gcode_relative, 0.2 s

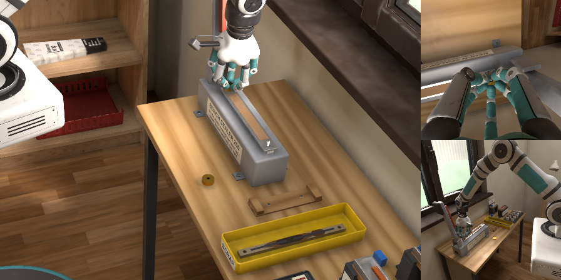R 621 -46 115, 4 13 -99, 98 18 6, 14, tips 0 -14 143, 15 -7 145, 10 12 144, -8 13 144, -15 -3 144. Base. Camera -294 -1063 1051, 50 59 -63, 80 -60 7

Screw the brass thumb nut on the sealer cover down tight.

G91 G1 X-0.3 Y0.4 Z0.1 A0.4 B3.2 C-21.9 S0.5
M100 (thumb) 0.0 -9.5 4.6
M100 (index) 11.5 -3.6 7.5
M100 (middle) 7.6 10.6 6.9
M100 (ring) -7.6 11.2 7.5
M100 (little) -12.4 -4.4 7.1
